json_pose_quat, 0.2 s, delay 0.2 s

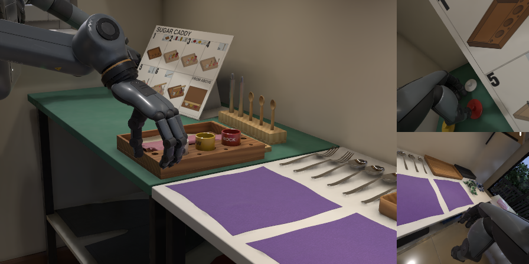R 412 -489 956, 0 -1 -100, 76 -65 0, 55, tips 16 11 124, 27 82 125, 6 83 125, -16 83 121. L 476 719 868, 1 0 -100, -76 -65 0, 27, tips 17 -25 123, 25 -68 125, 6 -68 124, -13 -40 66. Base. Camera 294 -1378 1264, 20 94 -29, 98 -21 2
{"right": {"position": [0.412, -0.489, 0.956], "rotation": [0.003, 0.908, 0.418, 0.000], "gripper": 0.055, "thumb": [0.016, 0.011, 0.124], "index": [0.027, 0.082, 0.125], "middle": [0.006, 0.083, 0.125], "ring": [-0.016, 0.083, 0.121]}, "left": {"position": [0.476, 0.719, 0.868], "rotation": [0.002, -0.909, 0.417, -0.003], "gripper": 0.027, "thumb": [0.017, -0.025, 0.123], "index": [0.025, -0.068, 0.125], "middle": [0.006, -0.068, 0.124], "ring": [-0.013, -0.040, 0.066]}, "base": [0.000, 0.000, 0.000]}

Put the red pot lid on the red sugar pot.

{"right": {"gripper": 0.056, "index": [0.026, 0.083, 0.125], "ring": [-0.015, 0.083, 0.121]}, "left": {"position": [0.477, 0.719, 0.847], "gripper": 0.021, "thumb": [0.017, -0.027, 0.124], "index": [0.025, -0.066, 0.124], "middle": [0.006, -0.067, 0.124]}}
